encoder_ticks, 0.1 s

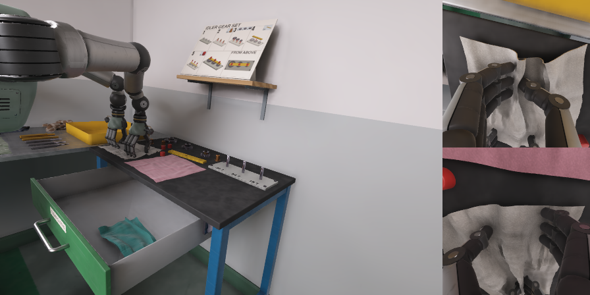R joints 99 -10 -126 56 -63 28 -17, 610 34 808, -2 0 -100, -100 6 2, 72, tips 0 -45 145, 23 44 147, 0 44 146, -23 43 146. L joints 100 23 -122 75 -66 17 -42, 619 197 807, -2 1 -100, 100 -8 -2, 4, tips 0 10 143, 23 -12 145, 0 -11 146, -23 -12 145. Torso joints 665. Base. Camera -159 -790 1153, 87 43 -25, 47 -88 11
3172,1940,612,2683,1336,2372,1853,72,0,-45,145,23,44,147,0,44,146,-23,43,146,3187,2307,659,2897,1300,2237,1573,4,0,10,143,23,-12,145,0,-11,146,-23,-12,145,665,0,0,2048

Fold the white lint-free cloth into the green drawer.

3172,1938,610,2678,1335,2378,1850,71,0,-45,145,23,44,147,0,44,147,-23,43,146,3184,2306,658,2894,1302,2237,1571,9,0,13,144,23,-13,146,0,-13,146,-23,-13,146,665,0,0,2048
